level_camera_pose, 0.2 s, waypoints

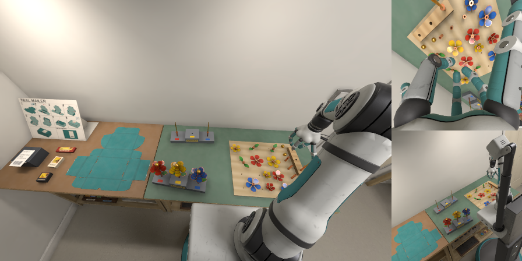R 540 654 442, -1 100 0, -100 -1 6, 22, tips 0 -19 147, 111 -36 131, 11 15 147, -11 15 147, -113 -36 129. Base. Camera 895, 0 76 65, 100 0 0
R635663360499600500400499506022t500500500i500500500m500500500r500500500l500500500 B500500500

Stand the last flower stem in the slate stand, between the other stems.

R649663356500600500400500506022i502499497r500499500
